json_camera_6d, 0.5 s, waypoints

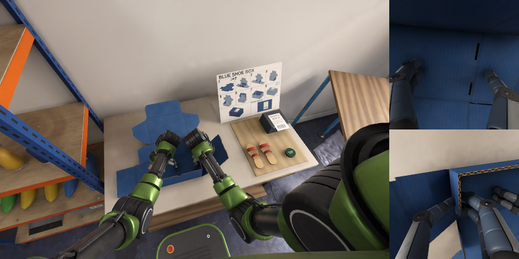R 27 170 932, -18 60 77, -95 9 -30, 0, tips 0 -4 142, 12 9 146, -12 9 146. L -164 216 943, 5 69 72, -96 23 -15, 120, tips 0 69 146, 12 -69 147, -12 -68 147. Base. Head -16 56. Camera 927, 0 -56 -83
{"right": {"position": [0.027, 0.170, 0.932], "rotation": [0.249, 0.791, -0.559, -0.951, 0.091, -0.295], "gripper": 0.000, "thumb": [0.000, -0.004, 0.142], "index": [0.012, 0.009, 0.146], "middle": [-0.012, 0.009, 0.146]}, "left": {"position": [-0.164, 0.216, 0.943], "rotation": [0.270, 0.689, -0.672, -0.962, 0.226, -0.155], "gripper": 0.120, "thumb": [0.000, 0.069, 0.146], "index": [0.012, -0.069, 0.147], "middle": [-0.012, -0.068, 0.147]}, "base": [0.000, 0.000, 0.000], "head": [-0.281, 0.977]}

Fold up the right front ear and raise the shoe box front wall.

{"right": {"position": [0.033, 0.181, 0.941], "rotation": [0.244, 0.792, -0.559, -0.953, 0.090, -0.288], "gripper": 0.000, "thumb": [0.000, 0.014, 0.131], "index": [0.012, -0.011, 0.137], "middle": [-0.012, -0.010, 0.136]}, "left": {"position": [-0.172, 0.202, 0.915], "rotation": [0.261, 0.693, -0.672, -0.964, 0.220, -0.147], "gripper": 0.120, "thumb": [0.000, 0.070, 0.146], "index": [0.012, -0.068, 0.147], "middle": [-0.012, -0.067, 0.147]}, "base": [0.000, 0.000, 0.000], "head": [-0.279, 0.978]}
